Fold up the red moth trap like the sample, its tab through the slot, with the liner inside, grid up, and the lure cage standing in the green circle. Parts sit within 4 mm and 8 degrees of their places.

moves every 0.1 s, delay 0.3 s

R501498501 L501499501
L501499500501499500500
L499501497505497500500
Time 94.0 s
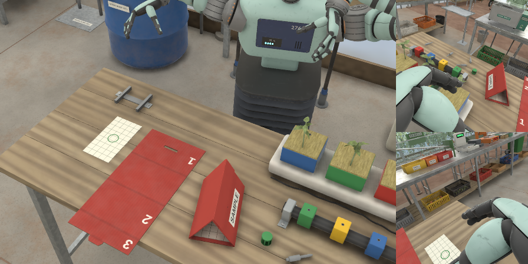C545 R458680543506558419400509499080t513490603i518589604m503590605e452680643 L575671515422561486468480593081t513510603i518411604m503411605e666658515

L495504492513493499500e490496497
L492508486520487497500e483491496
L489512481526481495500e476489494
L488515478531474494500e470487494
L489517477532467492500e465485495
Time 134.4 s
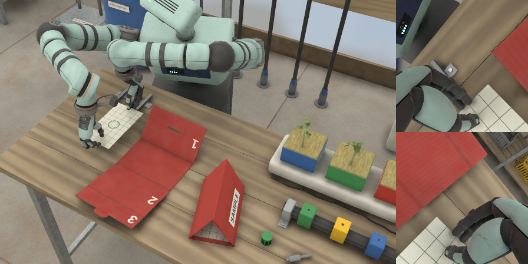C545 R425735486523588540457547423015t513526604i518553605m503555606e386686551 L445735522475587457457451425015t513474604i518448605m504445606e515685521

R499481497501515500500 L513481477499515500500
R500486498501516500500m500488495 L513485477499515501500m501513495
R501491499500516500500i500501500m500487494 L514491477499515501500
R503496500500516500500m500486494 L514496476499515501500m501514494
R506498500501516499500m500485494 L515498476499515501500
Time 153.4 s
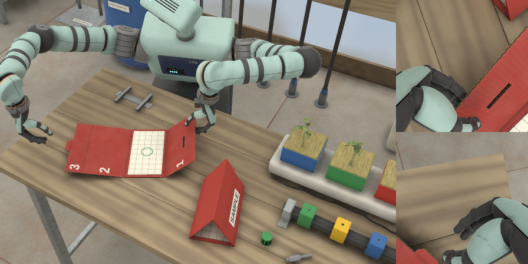C545 R387735486573568501432573500026t513520605i518558606m504559606e372695562 L494733496428570504430428504022t513478604i517444605m503443605e578689521

R513504502t501508498i500494498m500497499
R513501501t500503500i500497500m500496500
R512500501t500504500i500497500m500498500
R510499501t500509498i500494499m500497499
R507499501t500499500i501500500m499500500
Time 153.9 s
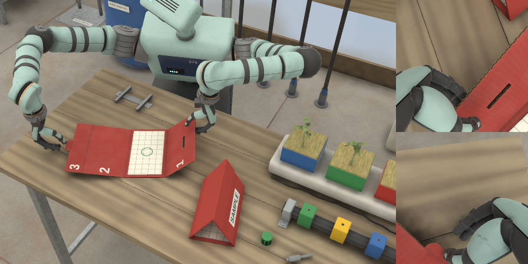C545 R395742487570571501429570500017t513525604i517553604m504556605e371697562 L494733496428570504430428504022t513478604i517444605m503443605e578689521

Rt500503499i500497499m500498500
Rt500495502i500503501m500500501
Rt500498501i500500501m500498500
Rt500501501i500498501m500496500
R501498501t500504500i500496500m500495500
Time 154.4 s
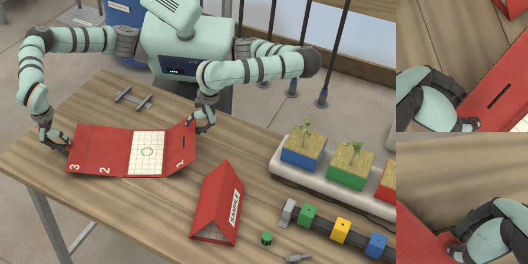C545 R398743487570571501429571500011t513528604i518551605m504553605e371697561 L494733496428570504430428504022t513478604i517444605m503443605e578689521

Rt500504500i500495500m500496500
Rt500504500i500495500m500495500
Rt500504500i500495500m500495500
Rt500499500i500497500m500495500
Rt500504499i500497499m500499500
Rt501511496i499493497m500499498
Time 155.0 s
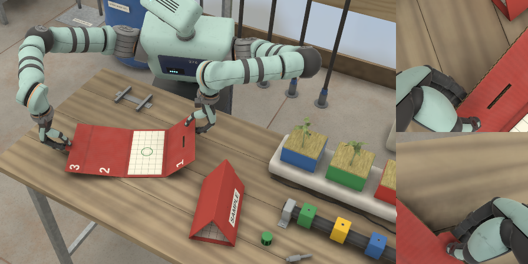C545 R398743487571571501429571500004t513530604i518547606m504547605e371697561 L494733496428570504430428504022t513478604i517444605m503443605e578689521

Rt502518493i499490495m500497497
Rt502519492i499489495m500496497
Rt502517493m500495498
hold
hold
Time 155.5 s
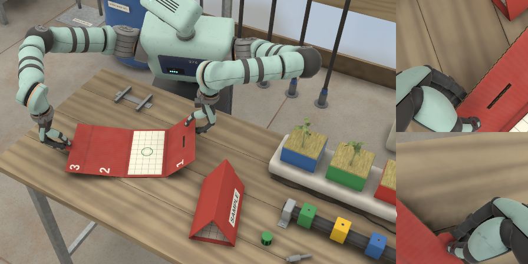C545 R399743487571571501429571500000t513532604i518544605m503545605e371697561 L494733496428570504430428504022t513478604i517444605m503443605e578689521

R503496501499500511500
R505494501499500522500
R507492501500500527500
R508493501500500529500
R508494501500500529500
R507496501500500529500
